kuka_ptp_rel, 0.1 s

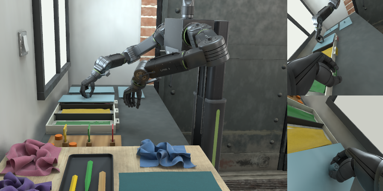R joints 44 43 -63 101 33 -59 44, 553 -153 64, 2 2 -100, 97 24 3, 13, tips 12 26 104, 21 53 105, 4 52 105, -9 36 47, -18 35 43. L joints 68 79 -92 120 103 -43 -42, 376 234 112, -8 -3 -100, -32 95 0, 18, tips 13 -24 104, 17 -55 105, 4 -55 105, -11 -55 102, -23 -56 92. Torso joints 762. Base. Camera 705 1534 501, -26 -93 -25, -96 26 3

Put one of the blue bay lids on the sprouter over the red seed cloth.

R: PTP_REL {A1 -0.05, A2 -0.04, A3 -0.01, A4 -0.07, A5 -0.05, A6 0.06, A7 0.00}
R: GRIP(0.0)
L: GRIP(18.2)
